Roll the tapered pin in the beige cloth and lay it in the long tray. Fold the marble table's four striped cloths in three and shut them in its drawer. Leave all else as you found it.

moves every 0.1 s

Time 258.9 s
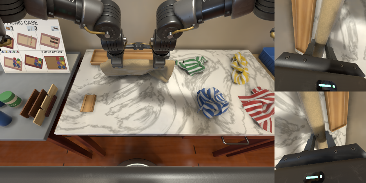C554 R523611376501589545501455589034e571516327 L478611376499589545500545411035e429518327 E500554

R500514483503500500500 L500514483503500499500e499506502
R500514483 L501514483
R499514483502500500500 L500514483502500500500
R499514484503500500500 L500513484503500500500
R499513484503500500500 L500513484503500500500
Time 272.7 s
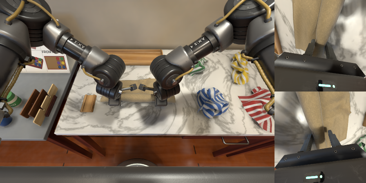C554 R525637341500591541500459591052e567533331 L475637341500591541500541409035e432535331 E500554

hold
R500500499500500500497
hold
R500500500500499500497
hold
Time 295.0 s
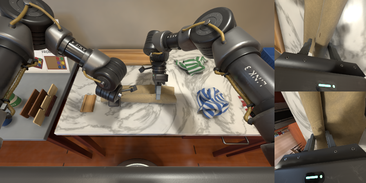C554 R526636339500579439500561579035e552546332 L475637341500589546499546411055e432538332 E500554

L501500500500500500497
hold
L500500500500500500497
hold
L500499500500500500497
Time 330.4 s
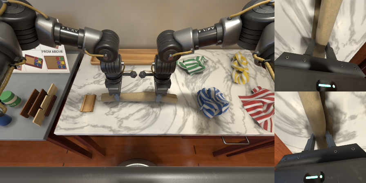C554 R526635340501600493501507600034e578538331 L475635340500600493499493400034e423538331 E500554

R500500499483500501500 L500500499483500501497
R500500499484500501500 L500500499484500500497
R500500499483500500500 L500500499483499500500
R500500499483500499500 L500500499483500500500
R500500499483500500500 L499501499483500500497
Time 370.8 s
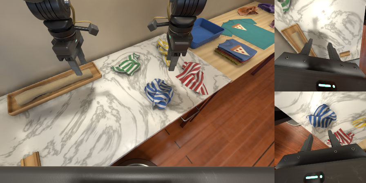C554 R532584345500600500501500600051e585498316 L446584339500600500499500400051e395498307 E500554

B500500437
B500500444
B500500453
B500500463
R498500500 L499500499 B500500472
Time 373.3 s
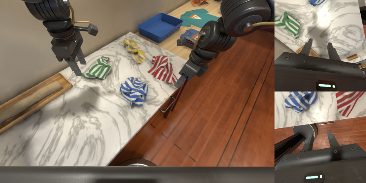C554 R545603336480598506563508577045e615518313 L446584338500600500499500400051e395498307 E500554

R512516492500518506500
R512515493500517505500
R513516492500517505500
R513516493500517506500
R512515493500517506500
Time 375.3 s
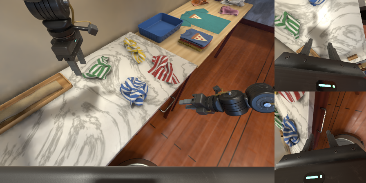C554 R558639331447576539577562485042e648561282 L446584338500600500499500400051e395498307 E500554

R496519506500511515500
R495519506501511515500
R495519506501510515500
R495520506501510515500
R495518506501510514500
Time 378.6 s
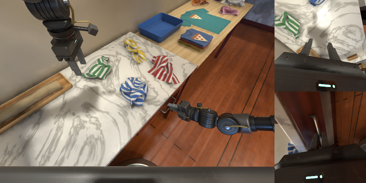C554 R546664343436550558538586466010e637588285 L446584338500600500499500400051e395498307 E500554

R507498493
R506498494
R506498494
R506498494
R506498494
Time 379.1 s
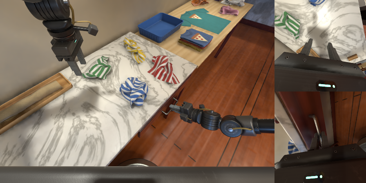C554 R549664340436550558538586466010e639588283 L446584338500600500499500400051e395498307 E500554

R506498494
R506498494
R506498494
R506498494
R506498494
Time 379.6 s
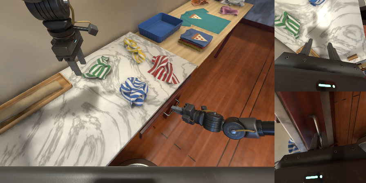C554 R551664338436550558538586467010e640587281 L446584338500600500499500400051e395498307 E500554

R506498494
R506498494
R506498494
R506498494
R506498494
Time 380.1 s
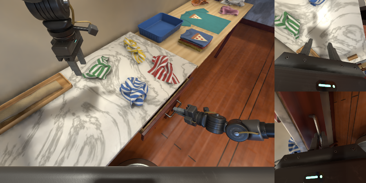C554 R554664336436550558538586467010e642586279 L446584338500600500499500400051e395498307 E500554

R506498494
R506498494
R506498494
R506498494
R506498494
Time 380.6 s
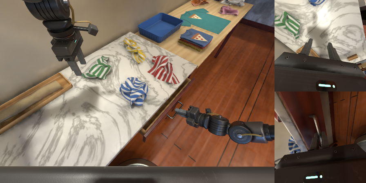C554 R556664334436550558538586467010e643586277 L446584338500600500499500400051e395498307 E500554

R506498494
R507498494
R507498493
R506498494
R506498494
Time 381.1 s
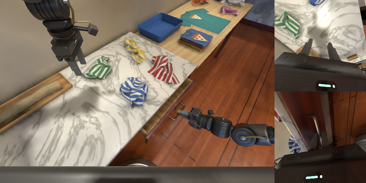C554 R558664332436550558537586467010e645585275 L446584338500600500499500400051e395498307 E500554

R506498494
R506498494
R506498494
R506498494
R507498494
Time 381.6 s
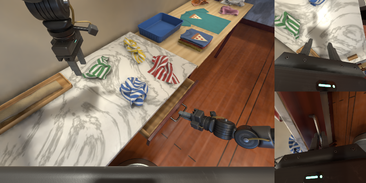C554 R561664330436550558537586467010e646584273 L446584338500600500499500400051e395498307 E500554

R507498494
R506498494
R506498494
R506498494
R507498493
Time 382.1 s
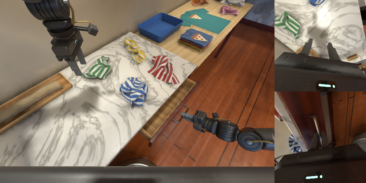C554 R563664328436550558537586467010e647583271 L446584338500600500499500400051e395498307 E500554

R507498494
R506499494
R506499494
R506499494
R507499493
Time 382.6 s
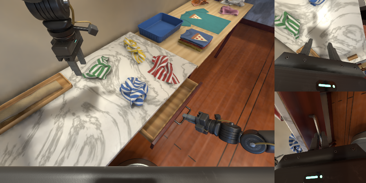C554 R565664326436550558537587467010e648582269 L446584338500600500499500400051e395498307 E500554

R507499493
R506499494
R506499494
R506499494
R506499494
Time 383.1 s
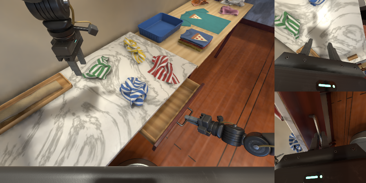C554 R568664324436550558537587467010e649581267 L446584338500600500499500400051e395498307 E500554

R506499494
R507499493
R507499493
R506499494
R506499494
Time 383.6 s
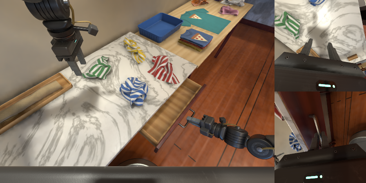C554 R570664322436550558537587467010e650580265 L446584338500600500499500400051e395498307 E500554

R506499494
R506499494
R506499494
R507499493
R507499493
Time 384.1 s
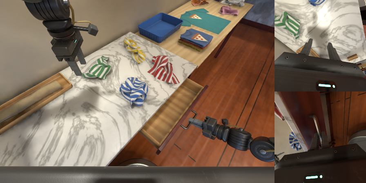C554 R572664320436550558537587467010e651579263 L446584338500600500499500400051e395498307 E500554

R506499494
R506499494
R506499494
R507499493
R507499493
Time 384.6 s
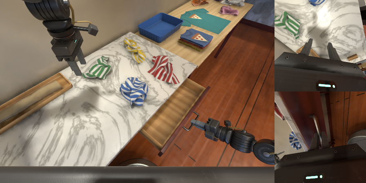C554 R574664318436550558537587467010e652578261 L446584338500600500499500400051e395498307 E500554

R507499493
R506499494
R506499494
R506499494
R506499493
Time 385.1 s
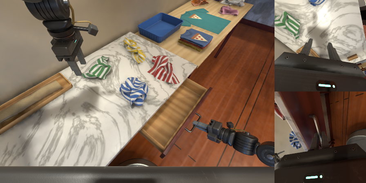C554 R577664315436550558537587467010e653577259 L446584338500600500499500400051e395498307 E500554

R507499493
R507499493
R506499494
R506499494
R506499494
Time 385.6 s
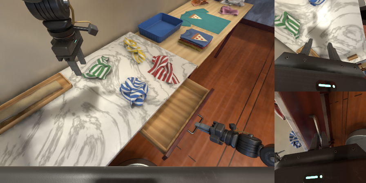C554 R579664313436550558537587467010e654576258 L446584338500600500499500400051e395498307 E500554

R507499493
R507499493
R507499493
R506499494
R506499494
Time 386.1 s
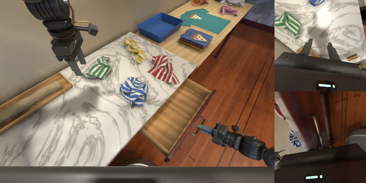C554 R581664311436550558537587467010e654575256 L446584338500600500499500400051e395498307 E500554

R506499494
R507499493
R507499493
R506499494
R506499494
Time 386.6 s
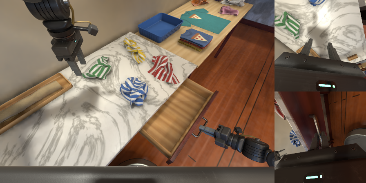C554 R584664309436550558537587467010e655573254 L446584338500600500499500400051e395498307 E500554

R506499494
R507499493
R507499493
R507499493
R506499494
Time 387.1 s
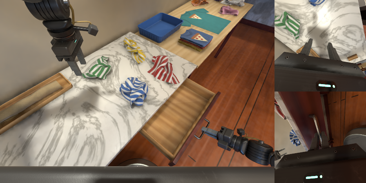C554 R586664307436550558537587467010e656572253 L446584338500600500499500400051e395498307 E500554

R506499494
R506499494
R507499493
R507499493
R507499493
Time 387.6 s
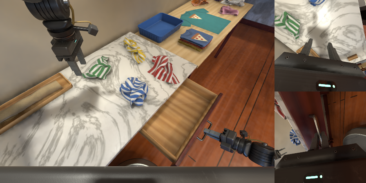C554 R588664305436550558537587467010e656571251 L446584338500600500499500400051e395498307 E500554

R506499494
R506499494
R506499494
R507499493
R507499493
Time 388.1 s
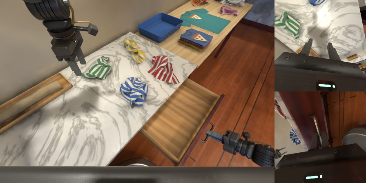C554 R590664303436550558537587467010e657570250 L446584338500600500499500400051e395498307 E500554

R507499493
R506499494
R506499494
R507499493
R507499493
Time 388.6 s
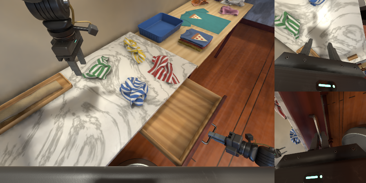C554 R593664301436550558537587467010e657569249 L446584338500600500499500400051e395498307 E500554

R507499493
R506499493
R507499493
R506499493
R506499494
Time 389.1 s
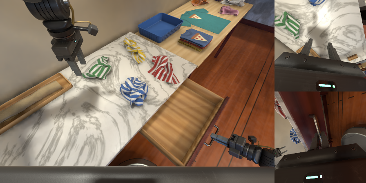C554 R595664299436550558537587467010e657568248 L446584338500600500499500400051e395498307 E500554

R506499494
R506499494
hold
hold
hold
R503499497
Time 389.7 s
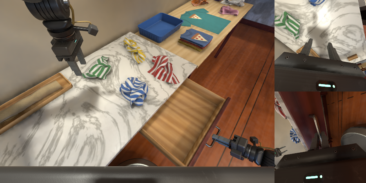C554 R597664298436550558537587467010e657568247 L446584338500600500499500400051e395498307 E500554

R504499496
R505499495
R506499494
R506499494
R506499494
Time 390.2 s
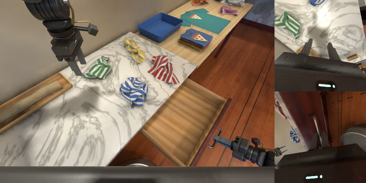C554 R598664296436550558537587467010e658567246 L446584338500600500499500400051e395498307 E500554

R506499494
R506499494
R506499494
R506499494
R506499494
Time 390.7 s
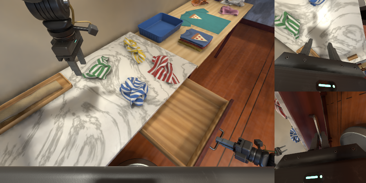C554 R600664294436550558537587467010e658567246 L446584338500600500499500400051e395498307 E500554

R505499495
R505499495
R505499494
R506499494
R506499494
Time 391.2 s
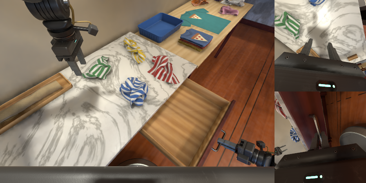C554 R602664293436550558537587467010e658566245 L446584338500600500499500400051e395498307 E500554

R506499494
R506499494
R506499494
R506499494
R505499494
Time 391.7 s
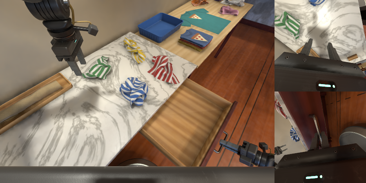C554 R604664291436550558537587467010e658566244 L446584338500600500499500400051e395498307 E500554

R505499494
R506499494
R506499494
R506499494
R506499494
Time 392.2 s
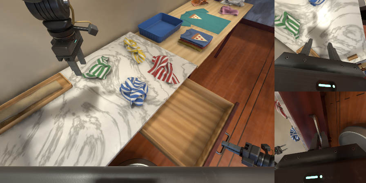C554 R606664290436550558537587467010e658565244 L446584338500600500499500400051e395498307 E500554

R506499494
R506499494
R506499494
R506499494
R506499494
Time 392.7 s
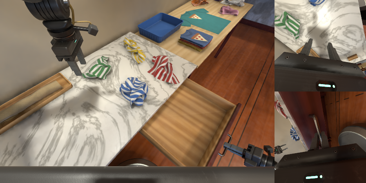C554 R608664288436550558537587467010e658565243 L446584338500600500499500400051e395498307 E500554

R506499494
R506499494
R505499494
R506499494
R507499493
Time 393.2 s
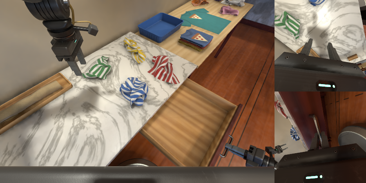C554 R609664287436550558537587467010e659565242 L446584338500600500499500400051e395498306 E500554

R509499491 L501499499
R500500499500500500500
L501499498
hold
hold
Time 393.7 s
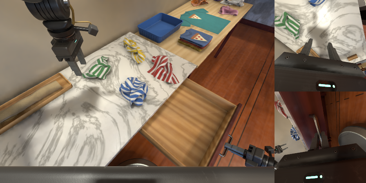C554 R608664288435549558537587467010e658565243 L446584338500600500499500400051e394498307 E500554

R501500498
R501500499500500500530 L499500500
L499499499
hold
R500500499
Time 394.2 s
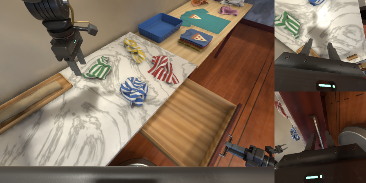C554 R608664287435549558537587468032e658565243 L446584338500600500499500400051e394498307 E500554

hold
L500500500
hold
L501500500
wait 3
R504496496 L502501500
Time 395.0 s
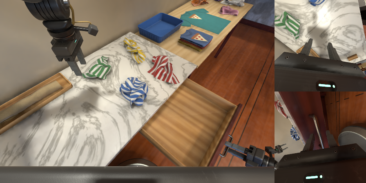C554 R608664287435549558537587467040e658565243 L446584338500600500499500400051e395498307 E500554

R509493492 L504503500
R512490489 L506504500
R512489489 L507505500
R511486490500499499500 L508505500500501500500
R508484492500498497500 L510506499500504500497
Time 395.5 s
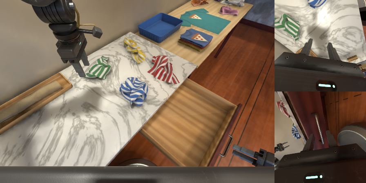C554 R613659282435549558537587467040e659559239 L449586338500600500499500400051e397499309 E500554

R504477496501495494500 L514508498500508500500
R500471499501491492500 L517511496500512500500
R498465501501489490500 L520512496500515500500
R496462502502488489500 L523513495500517500497
R496460501502487488500 L524514495500518500500
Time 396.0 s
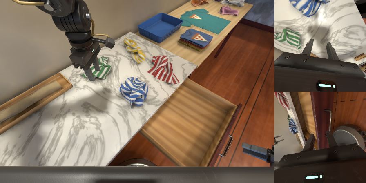C554 R614643281436559550555580476040e659539229 L459592337499600499476499403045e405502314 E500554

R496461501502487488500 L524514495500518499500
R496462502501487488500 L524514496500517499500e521504509
R495464504502488488500 L522513496501516500500
R492471507504487491500e492479491 L518511496501515500500
R489478510507486495500 L514510497500513500497
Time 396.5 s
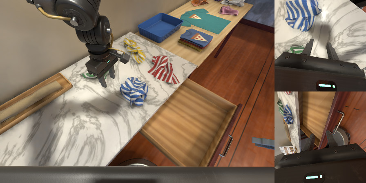C554 R612624283440570538574567495040e654520222 L471599334499600500447500415045e416504319 E500554

R486484514509486497500 L511509498500512499500
R485488516509486498500 L508508499500511499500
R484490517510486498500 L507508499500511500500
R483490517510486499500 L507508498500510500500
R483490517510486499500 L507508498500510500500
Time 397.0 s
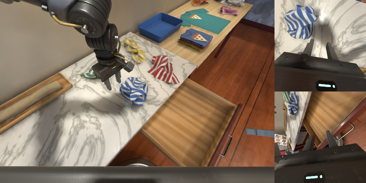C554 R604617291433567533575562525040e655522224 L476604333500600500431500428042e421507321 E500554

R483490517510486498500 L507507498500511500500
R483490517510485498500 L507507499500511500500
R483490517510485498500 L507508499500510500500
R484490516510486498500 L507508498500510500500
R484490516510486498500 L507508498500511500500
